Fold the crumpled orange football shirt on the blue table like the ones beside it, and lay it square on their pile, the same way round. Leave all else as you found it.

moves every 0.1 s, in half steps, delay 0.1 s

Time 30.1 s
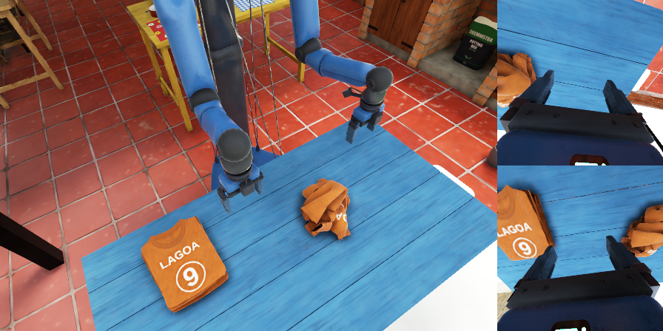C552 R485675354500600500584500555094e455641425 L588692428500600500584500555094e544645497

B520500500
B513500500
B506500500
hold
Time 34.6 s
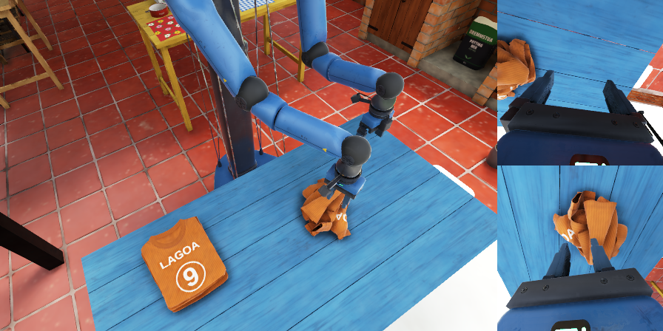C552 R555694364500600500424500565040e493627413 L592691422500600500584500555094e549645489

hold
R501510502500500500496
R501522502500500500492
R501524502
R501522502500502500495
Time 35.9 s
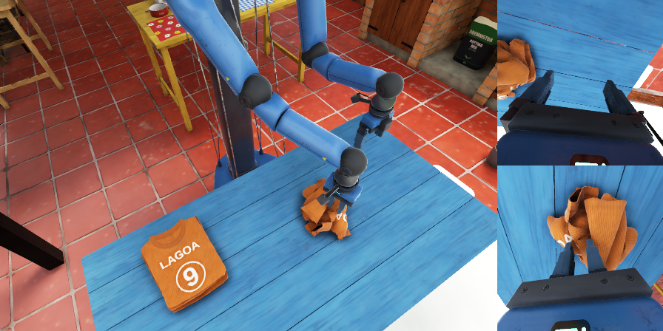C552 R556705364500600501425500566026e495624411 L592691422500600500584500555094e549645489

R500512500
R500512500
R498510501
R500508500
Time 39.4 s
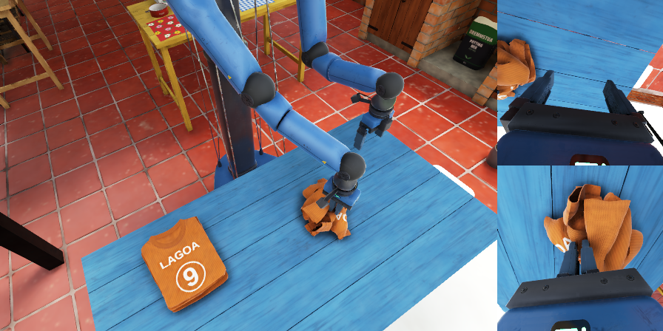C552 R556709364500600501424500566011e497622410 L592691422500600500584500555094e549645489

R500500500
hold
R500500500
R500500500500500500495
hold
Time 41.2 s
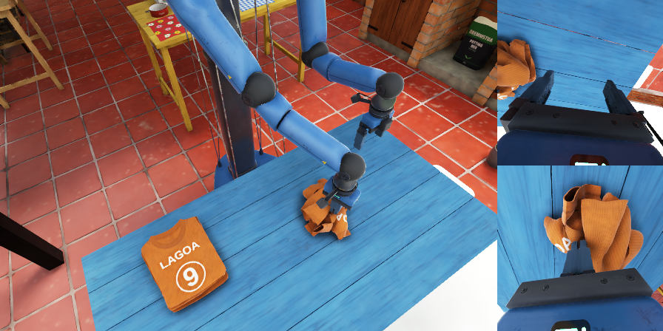C552 R556710364500600501424499566003e497621409 L592691422500600500584500555094e549645489

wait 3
R502486503
R505474504
R505470504
R504470502
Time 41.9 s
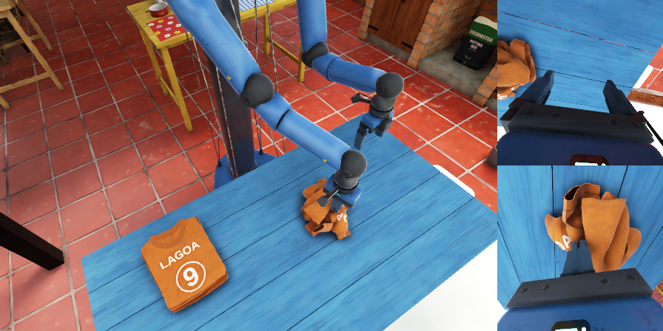C552 R557707365500600501425500566003e496623411 L592691422500600500584500555094e549645489

R506468501
R507468503
R507470503
R505470504
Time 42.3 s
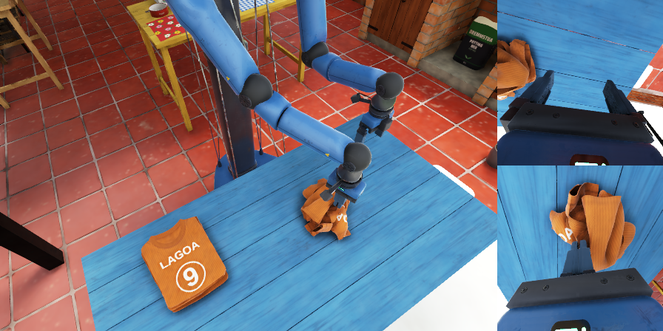C552 R558700365500600501425500566003e495624412 L592691422500600500584500555094e549645489

R505470504
R504470502
R506470501
R506472501
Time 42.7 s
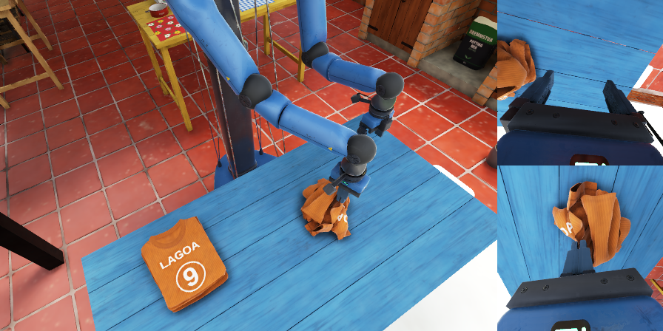C552 R559693366500600501424500566003e495625413 L592691422500600500584500555094e549645489

R504482502
hold
hold
hold
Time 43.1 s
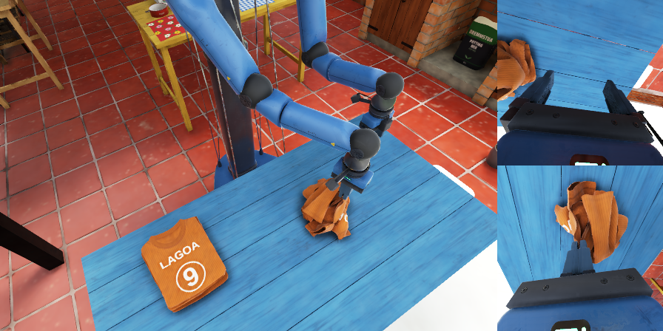C552 R560690366500600501424500566003e496625413 L592691422500600500584500555094e549645489

hold
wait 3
R500476500495508496500
R502452499492516491500
R500444500492518488500
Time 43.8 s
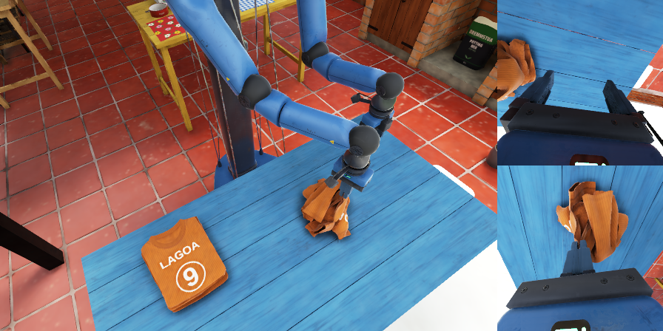C552 R560686366502600498427503569003e495626414 L592692422500600500584500555094e549645489

R500446500493518490500
R500448500492518491500
R502448499490518490500
R502448499490518490500
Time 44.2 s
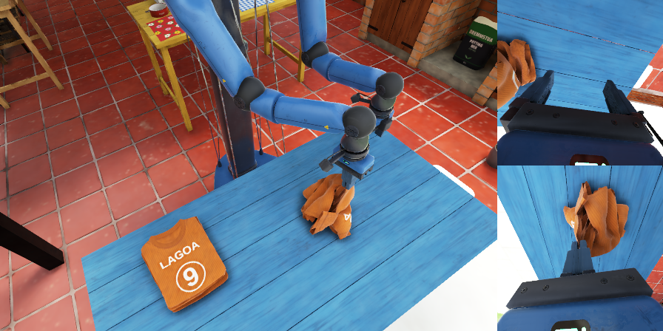C552 R560674366510599491438513577003e491630417 L592691422500600500584500555094e549645489

R500448500490518490500
R500448500492516488500
R500448500492516488500
R500450500492518491500
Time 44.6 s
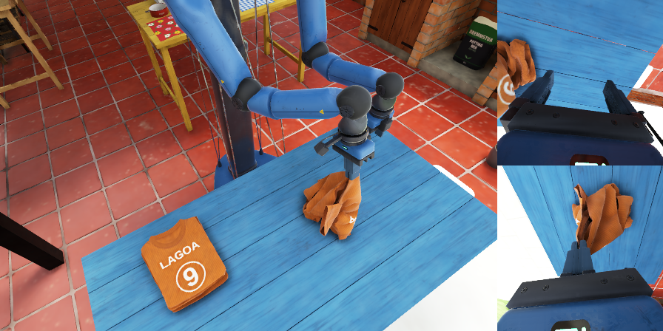C552 R560663365517597482450524584003e489632419 L592691422500600500584500555094e549645489

R502450499492518491500
R502450499490518490500
R499450498490518490500
R499452498492518488500
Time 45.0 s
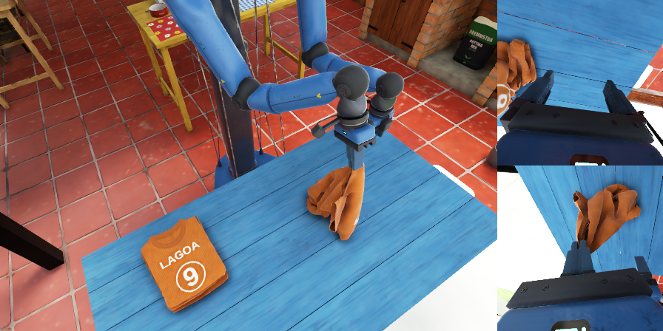C552 R560650365521594472466534588003e489632421 L592691422500600500584500555094e549645489

R499452498492518488500
R500452500490518490500
R500452500490518490500
R500452500493516486500
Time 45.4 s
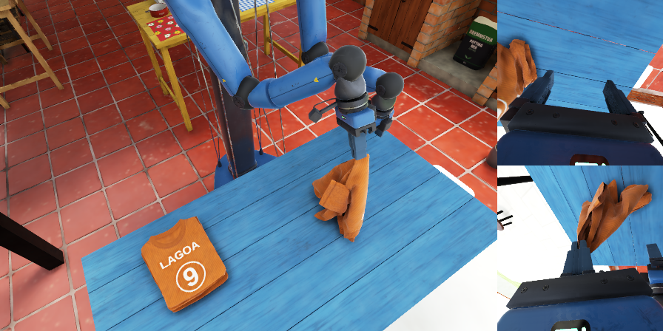C552 R560641365524590464480541589003e489632422 L592691422500600500584500555094e549645489

R500452500496514481500
R497454499498514479500
R497454499498514479500
R497454499498514479500
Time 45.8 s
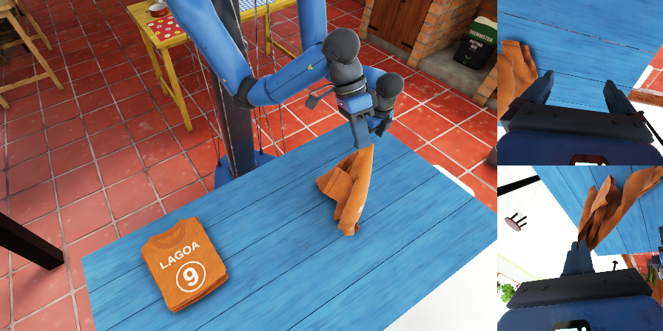C552 R560631365532585458496545589003e490632422 L592691422500600500584500555094e549645489

R496454498498514479500
R496456498498514479500
R494456499496514481500
R493454497496516481500
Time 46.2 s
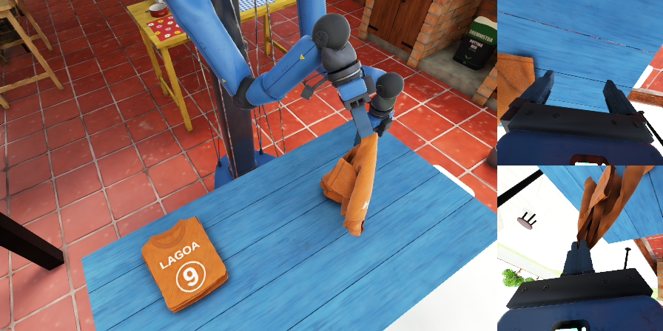C552 R559621364540579453513546588003e489633422 L592691422500600500584500555094e549645489

R493454497498516479500
R492456496498514479500
R489456495498514479500
R489456495498514479500
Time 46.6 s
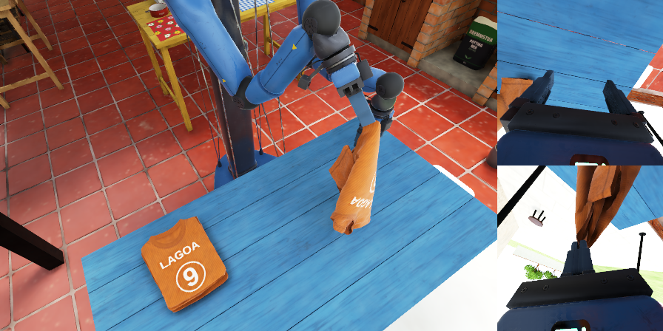C552 R557610364547570446532543584003e489632421 L592691422500600500584500555094e549645489

R489456495496514481500
R489456495496516481500
R489458498498516479500
R488458496498514479500
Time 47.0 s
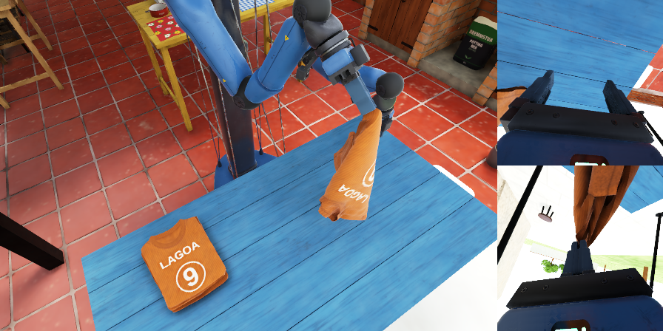C552 R555601363550563440546540580003e490632421 L592691422500600500584500555094e549645489

R487458495497514478500
R487458495498514479500
R484460494496514481500
R484460494496514481500
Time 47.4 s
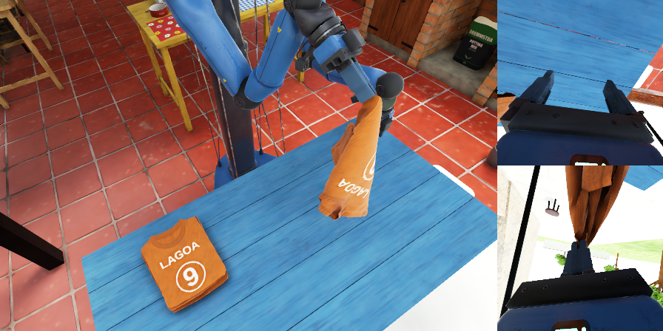C552 R552592361552554434560533573003e490632421 L592691422500600500584500555094e549645489

R485460496498514479500
R484460494498516479500
R484460494496516481500
R484460494495514479500
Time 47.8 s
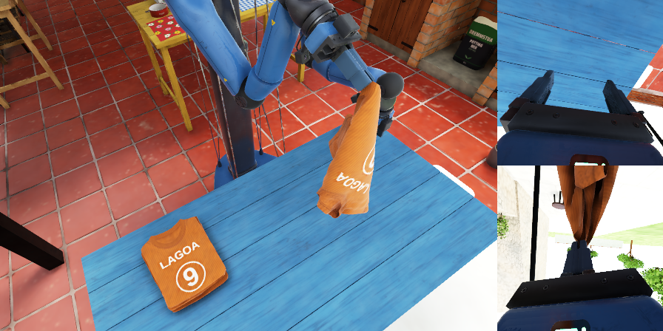C552 R549584360552544427572524565003e491631420 L592691422500600500584500555094e549645489

R484464494496514481500
R491478497499508488500
hold
hold
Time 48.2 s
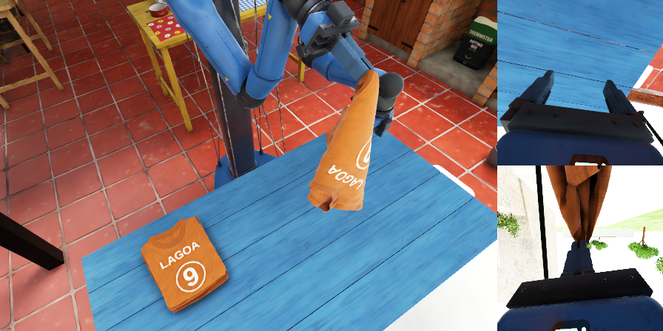C552 R546577359551537422579516559003e492630420 L592691422500600500584500555094e549645489

hold
R498500501
hold
hold
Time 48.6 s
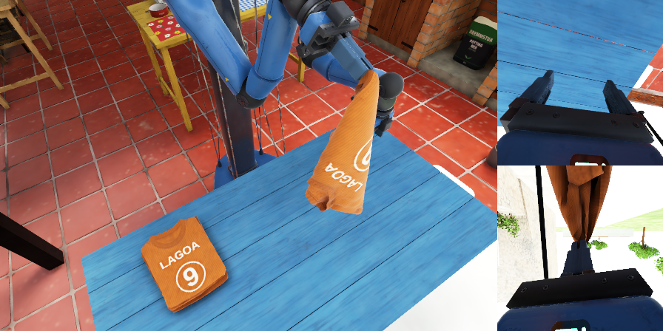C552 R546578359551538422579516559003e492630420 L592691422500600500584500555094e549645489

hold
hold
hold
hold
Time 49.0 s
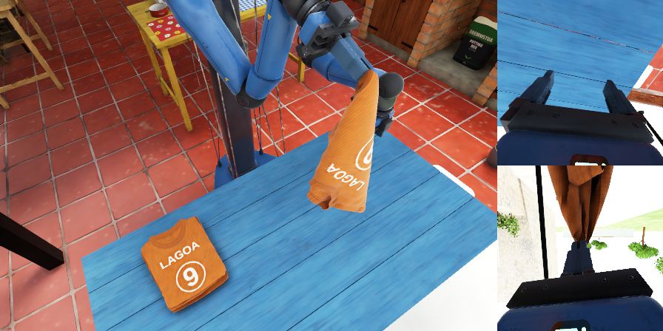C552 R546578359551538422579516559003e492630420 L592691422500600500584500555094e549645489

hold
hold
hold
hold
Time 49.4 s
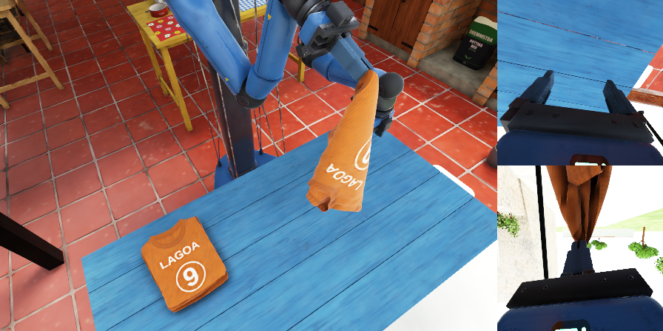C552 R546578359551538422579516559003e492630420 L592691422500600500584500555094e549645489

hold
hold
hold
hold
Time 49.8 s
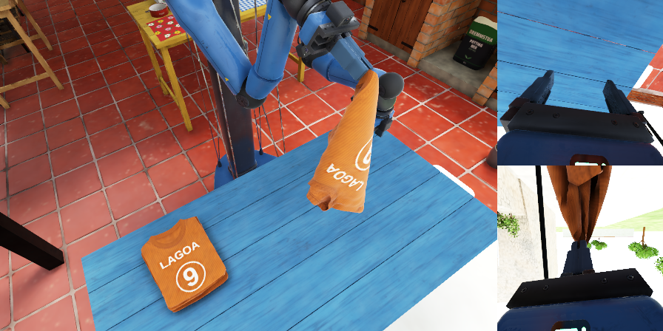C552 R546578359551538422579516559003e492630420 L592691422500600500584500555094e549645489

hold
hold
hold
hold
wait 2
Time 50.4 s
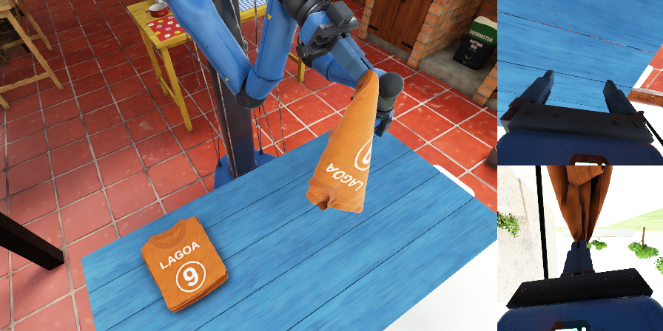C552 R546578359551538422579516559003e492630420 L592691422500600500584500555094e549645489

hold
hold
hold
hold
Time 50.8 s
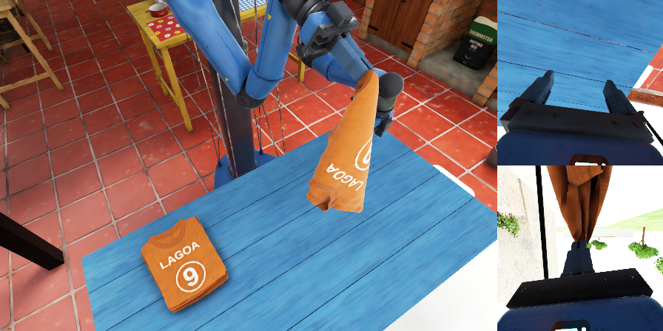C552 R546578359551538422579516559003e492630420 L592691422500600500584500555094e549645489

hold
R489502495496496508500 L505496507
R482504491490492517500 L509492513499500498495
R477506491486490519500 L509490516496500498500
R477506491489490520500 L509490516496500498493
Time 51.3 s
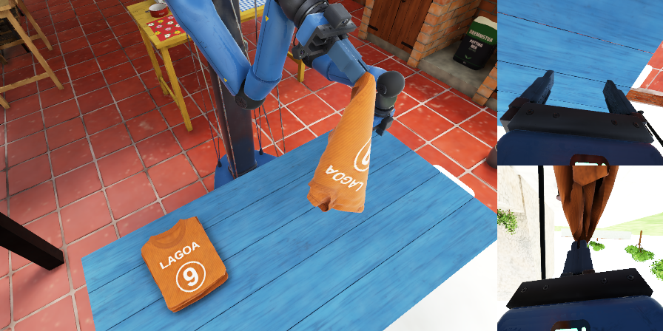C552 R544578358551538423576523561003e491631419 L593691423500600500584500555094e549645489

R476506490489490520500 L509492516
R479506490489490520500 L510492515499500498500
R479508490487490521500 L510492515
R479508490487488521500 L510492515496500498495
